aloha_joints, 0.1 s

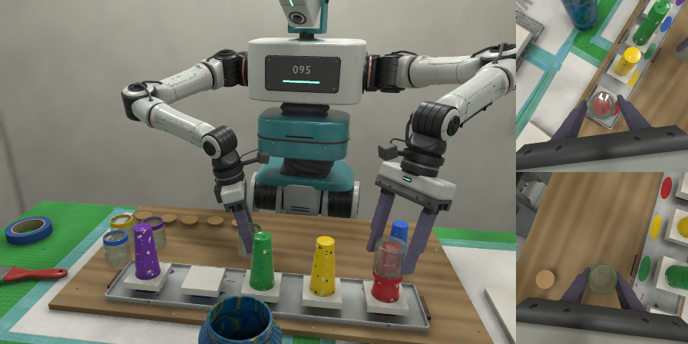R joints 77 34 -93 99 -92 70 -41, 431 -69 53, -7 25 -97, 97 26 0, 56. L joints 104 45 -114 87 -77 62 -7, 564 236 143, 18 -18 -97, -70 -71 0, 72. Torso joints 346. Base. Camera 1232 147 562, -90 -22 -37, -24 97 0
[1.817, 0.793, -1.994, 1.521, -1.346, 1.083, -0.124, 0.57, 1.352, 0.590, -1.630, 1.728, -1.608, 1.220, -0.717, 0.44, 0.346, 0.000, 0.000, 0.000]

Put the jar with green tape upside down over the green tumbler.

[1.832, 0.796, -1.987, 1.520, -1.338, 1.102, -0.127, 0.57, 1.361, 0.594, -1.624, 1.737, -1.600, 1.230, -0.713, 0.39, 0.346, 0.000, 0.000, 0.000]
